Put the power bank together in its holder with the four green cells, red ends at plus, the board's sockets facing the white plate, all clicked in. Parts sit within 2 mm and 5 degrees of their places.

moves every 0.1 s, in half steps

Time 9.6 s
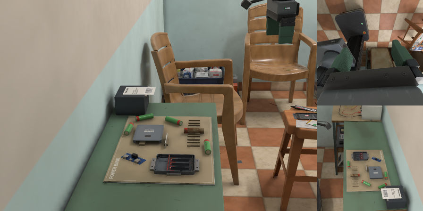C524 R589580545500600500492500600094e639516479

hold
B504500498
B514500494
B528500487
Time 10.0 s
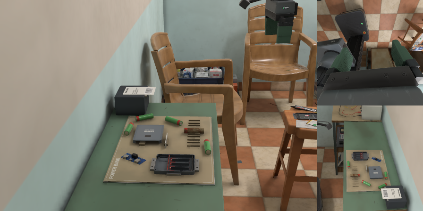C524 R586580545499600500493500600094e637516478

B541499481
B552499475
B560498473
B563498472
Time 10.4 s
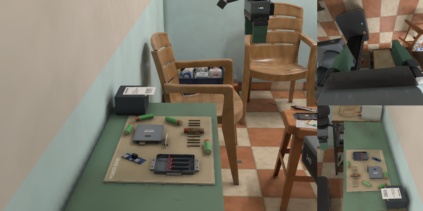C524 R570580550500600500500500600094e617516479

B564498471
R502500501 B560499474
B553499477
B544499480
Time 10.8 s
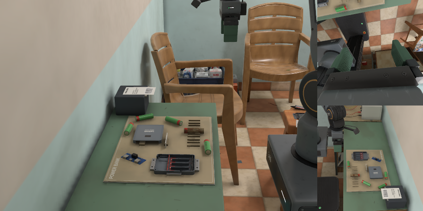C524 R552580556500600500507500600094e593516482

B531499485
R501500498 B516500494
hold
R503498500
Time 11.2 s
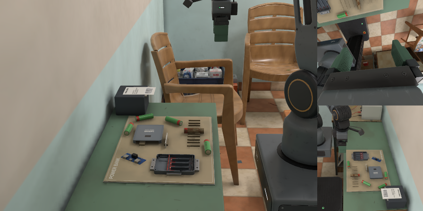C524 R547580557500600500509500600094e585516483

hold
hold
hold
R497502500500498500481
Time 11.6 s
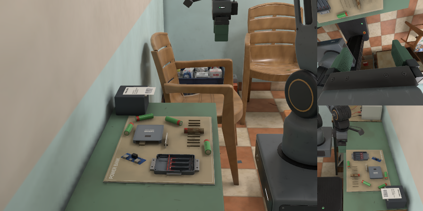C524 R547580557500600500509500600094e585516483

R488520504500492500500
R474542506500484500500
R459570510500472500500
R446588514500464500500
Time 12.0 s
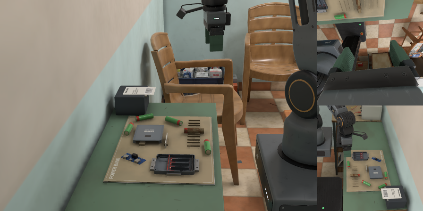C524 R541591559500600500494500600082e582517487

R441598515500460500500
R438598515500460500500
R438598515502458501500
R438598515502458501500
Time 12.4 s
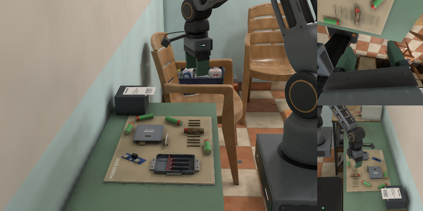C524 R528611562500600500465500594075e572523499

R441598515502460501500
R441598515500460500500
R441598515499460502500
R444598514500460503500
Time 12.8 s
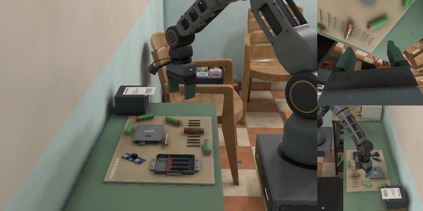C524 R516632565500600499440501580075e561533510

R458592512502464501500
R471582506502468501500
R485556504502478501500
R495530504502490501500
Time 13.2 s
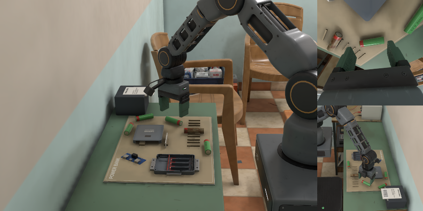C524 R510647566500600500425500566075e553544516

R499512502502496501500
hold
R500500500
hold
hold
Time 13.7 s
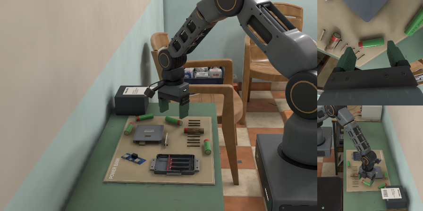C524 R510648566500600500424500566075e552544517

R499510502
R499520504
R499526504
R499526502
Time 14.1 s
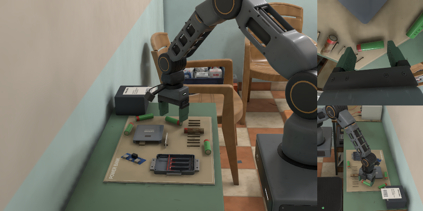C524 R510652567500600500425500566075e552546518

R500520500500502500500
R500512500
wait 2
R500500500500500500479
hold
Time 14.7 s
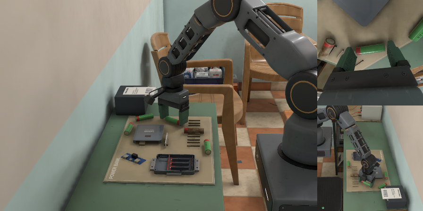C524 R510654567500600500425500566075e551548519

hold
hold
hold
hold
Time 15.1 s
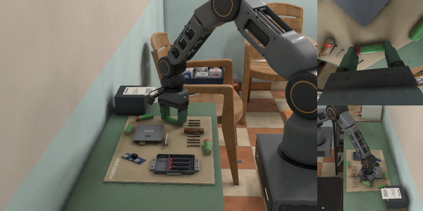C524 R510654567500600500425500566064e551548519

hold
hold
R500480500
R501462496500504500500
R501456478500526500500
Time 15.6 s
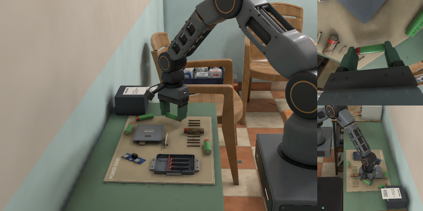C524 R510649566500600500427500569064e552546518

R501466457500554500500
R500480437500574500500
R501492418499584502500
R503498412499588502500
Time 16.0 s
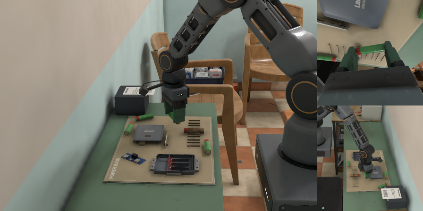C524 R510646552499600500473499596064e553538510

R502500411498592499500
R502500411498592499500
R503500412500590500500
R503498412499590502500
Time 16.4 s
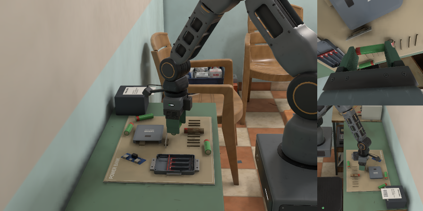C524 R511646533500600501538499592064e554532501

R503498412499588502500
R503500412500590500500
R503500412500590500500
R502500411497592500500
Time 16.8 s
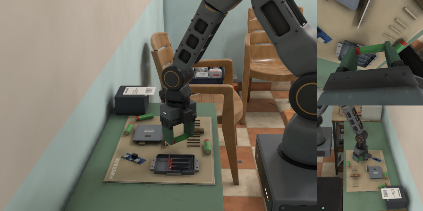C524 R512646515500600501587500550064e555527492

R502500413497590500500
R503508426500580500500
R501516442500566500500
R500518466499546502500
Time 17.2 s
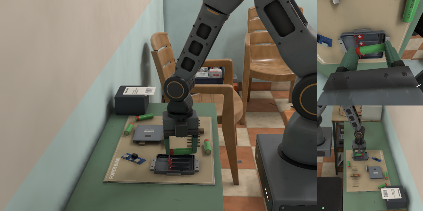C524 R513648500500600501600500499064e554526485

R500516486499526502500
R501508498500512500500
R500502500
hold
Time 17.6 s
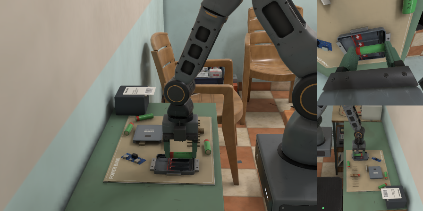C524 R513650499500600501600500490064e553527484

R500500500
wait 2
R497504500
R497510500498500499500
R497512500
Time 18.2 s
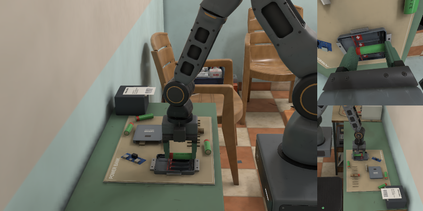C524 R512651500500600500600500491064e552527485

R499512502
R500512500
R500512500
R500512500
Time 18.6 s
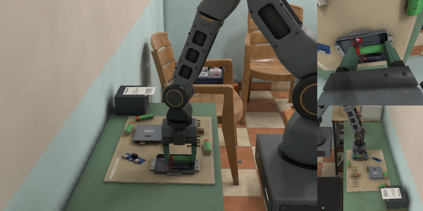C524 R512653500501600500600499491064e550529486

R500516500
R500518500
R500516500
R500518500
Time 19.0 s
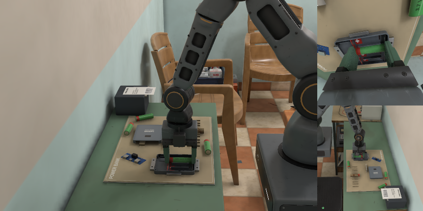C524 R512654500500600500600500491064e549530486

R500516500
R500510500
R500502500
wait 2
R500502500500500500510
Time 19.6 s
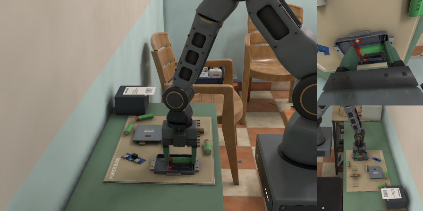C524 R512654500500600500600500491064e549530486

R500502500500500500509
hold
hold
hold
hold
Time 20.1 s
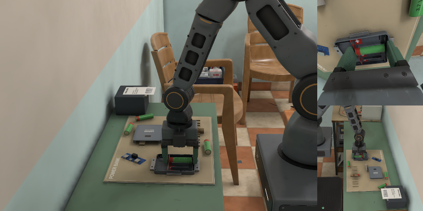C524 R512654500500600500600500491073e549530486

hold
hold
R500484500
R499470504500500500503
R490466528500494500500
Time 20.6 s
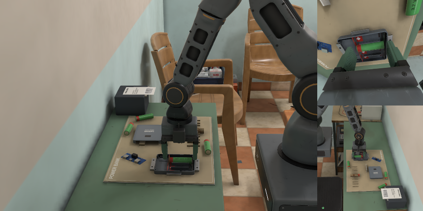C524 R512650500500600500600500491073e551528485

R479474558500486500500
R468484587500482500500
R465494602500480500500
R460500609500478500500
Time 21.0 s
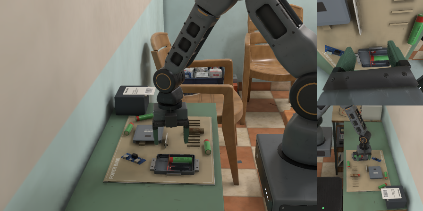C524 R505647519500600500600500505076e551530492

R459502611500478500500
R461502612500478500500
R462502610502478501500
R461502612503478500500
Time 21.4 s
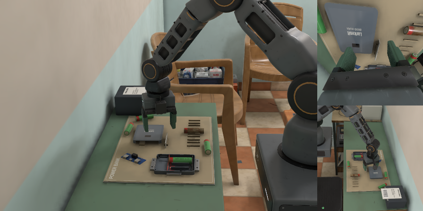C524 R497648542500600499598500521076e547539504

R459502611503480500500
R459502611500480500500
R461502607500480500500
R465504598502484501500
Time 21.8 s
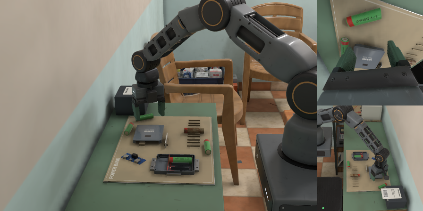C524 R488648565501600499594500535076e542553515

R470508581502490501500
R482512551
R491514523502498501500
R497510508
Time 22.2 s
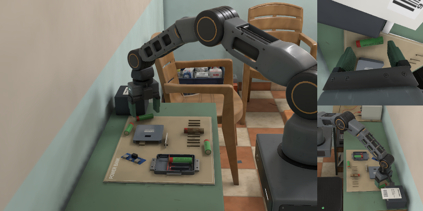C524 R485650574500600500592500538076e540564521

R497504500
R498500499
hold
hold
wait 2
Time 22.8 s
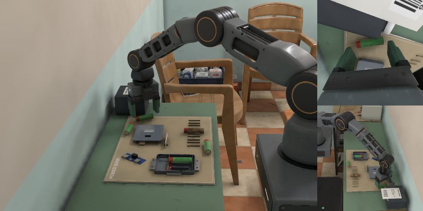C524 R485650574500600500592500538076e540565521

hold
hold
hold
R498500499
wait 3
R502506501500502500500
R502514501
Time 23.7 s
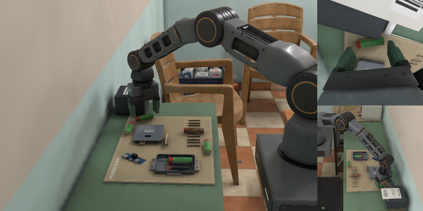C524 R485651574500600500593500537076e540565521

R502518501
R500516500
R500512500
hold
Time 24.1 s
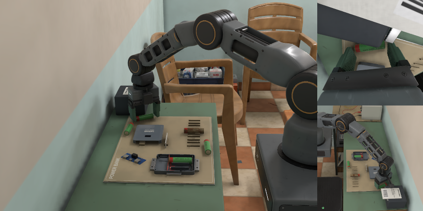C524 R485654574500600500593500537076e539567521

R500502500
R500500500500500500478
hold
hold
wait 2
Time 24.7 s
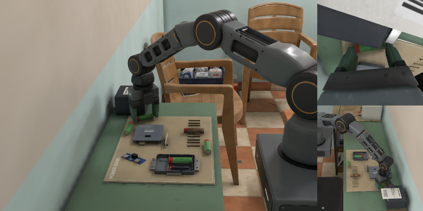C524 R485654574500600500593500537065e539567521

hold
hold
hold
R500482500
R502464494
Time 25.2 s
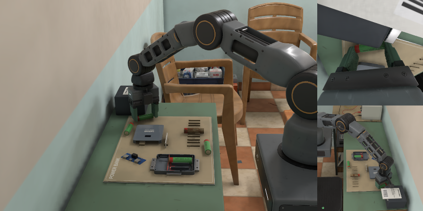C524 R485653574500600500593500537064e539566521

R510458468500504500500
R520466436500506500500
R529478403500512500500
R534490385498518499500
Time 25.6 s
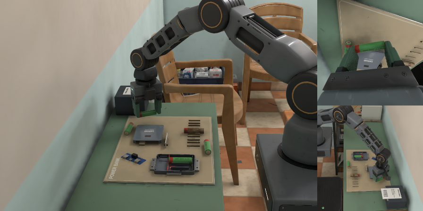C524 R489646562499600500595500533064e543552514

R539498378498520499500
R540500377498520499500
R539500376500520500500
R537500377498522499500
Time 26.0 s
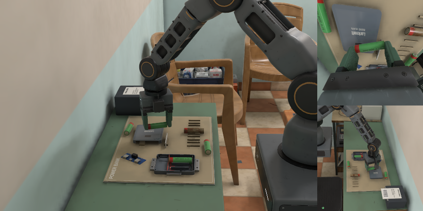C524 R497646537500600501598500518064e547537502

R539498376498522499500
R539498376497522500500
R539500376499520502500
R538502380500520500500
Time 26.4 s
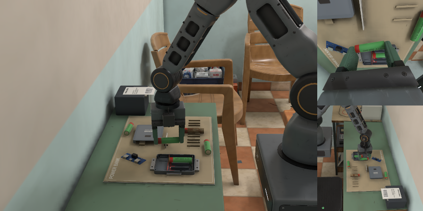C524 R505646511499600500600501503064e552529489

R533508394498518499500
R527514414498516499500
R514520449498512499500
R505520479
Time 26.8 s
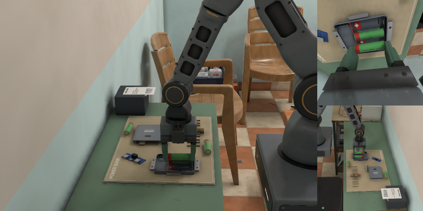C524 R511649493500600500600500491064e553526481

R499512494
R498504499
hold
hold
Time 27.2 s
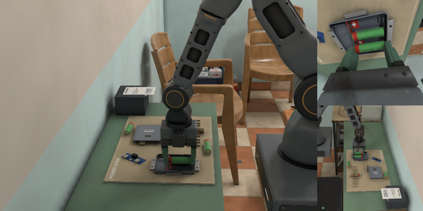C524 R511650492500600500600500491064e551527481

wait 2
R500502500500502500500
R503506500
R503508500
R500508500
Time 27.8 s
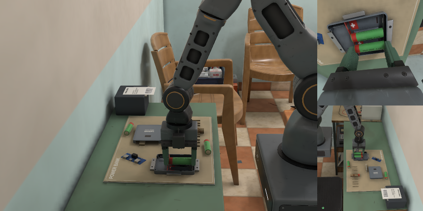C524 R512652492500600500599500490064e551527481

R499510502
R500512500
R500512500
R500516500
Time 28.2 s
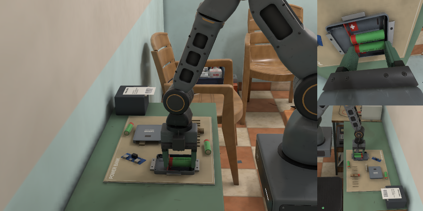C524 R511653492500600500599500490064e549528482

R500518500499500502500
R500516500
hold
hold
R500508500
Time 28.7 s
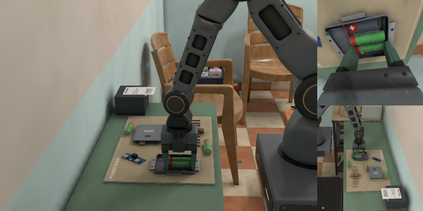C524 R511654492500600500599500490064e548529482

R500502500
hold
hold
R500502500500500500510
R500502500500500500509
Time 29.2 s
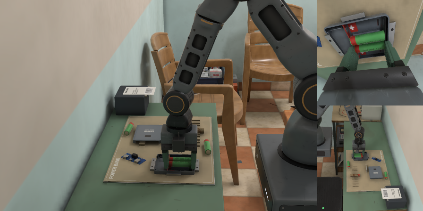C524 R511654492500600499600500490064e548529482

hold
hold
hold
hold
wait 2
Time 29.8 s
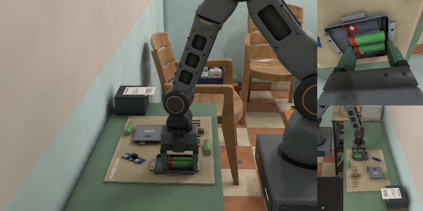C524 R511654492500600499600500490073e548529482

hold
hold
R500484500
R497470505502496501500
R480466528502478501503
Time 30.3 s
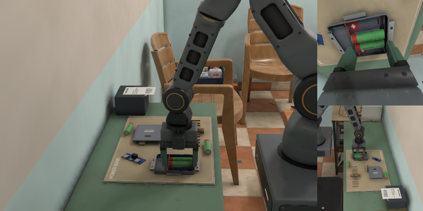C524 R511651493499600500600501491073e551527482

R461474558500458500500
R443486587498440499500
R433496602500432500500
R430500607501428498500
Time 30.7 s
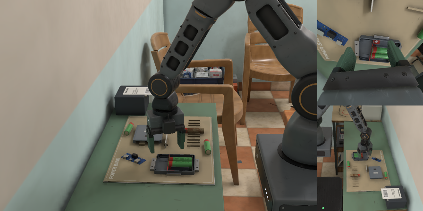C524 R500648509499600499596501530076e548531489

R429502609501428498500
R429502611500428500500
R429502611502428501500
R429502611502426501500
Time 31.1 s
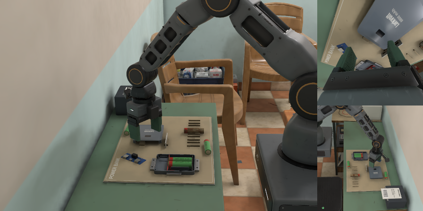C524 R485647532500600499568501574076e540542500

R429502609502428501500
R435504599502436501500
R445508581502446501500
R466512552502462501500
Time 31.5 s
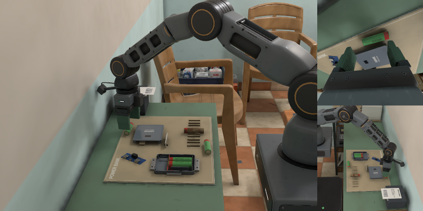C524 R472648552500600499527501596076e534559510

R483516525500480500500
R493510507500492500500
hold
R500502497502500501500
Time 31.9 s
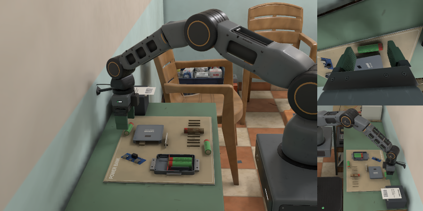C524 R470650555500600499518501598076e532565512

R501500498
hold
hold
R500506500
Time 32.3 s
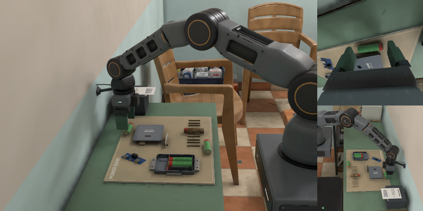C524 R470650555500600500518500598076e533564511

R500514500
R500518500
R500516500
R500510500
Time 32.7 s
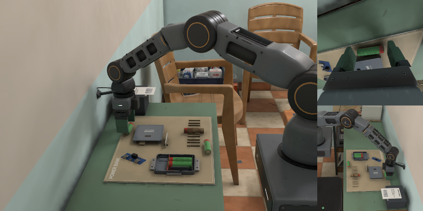C524 R470653555500600500518500598076e532566512

R500506500
hold
hold
R501500498500500500478
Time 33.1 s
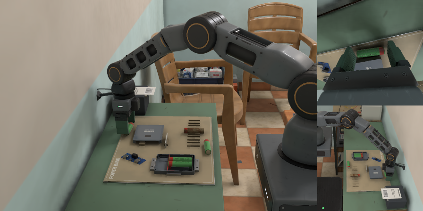C524 R470654555500600500518500598076e532566512

hold
R500500500
hold
hold
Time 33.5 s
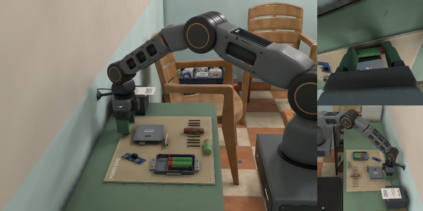C524 R470654555500600500518500598064e532566512

hold
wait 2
R500482500
R502466497500498500500
R516458474500480500500
